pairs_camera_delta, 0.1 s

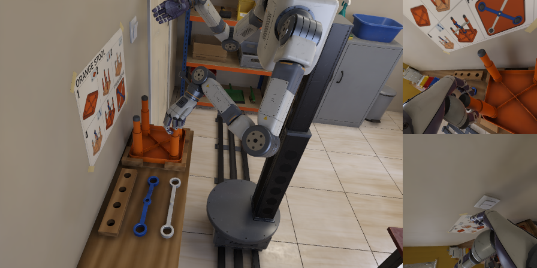R -126 -494 1073, -1 51 -86, -94 28 18, 96, tips 15 -12 123, 21 106 124, 4 106 125, -13 107 122, -28 104 102. L -101 -24 1073, -11 77 63, 75 -35 56, 34, tips 15 -22 124, 24 -71 125, 6 -71 125, -10 -40 66, -21 -39 59. Base. Camera 839, 10 -78 -62

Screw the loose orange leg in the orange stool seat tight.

R: position x=+0 y=+1 z=+0 | L: position x=+1 y=+1 z=+0 rotation rx=-0.5 ry=-1.3 rz=-1.6 thumb thumb_x=+0 thumb_y=+0 thumb_z=+0 index index_x=+0 index_y=+0 index_z=+0 middle middle_x=+0 middle_y=+0 middle_z=+0 ring ring_x=+0 ring_y=+0 ring_z=-1 little little_x=+0 little_y=+0 little_z=+0
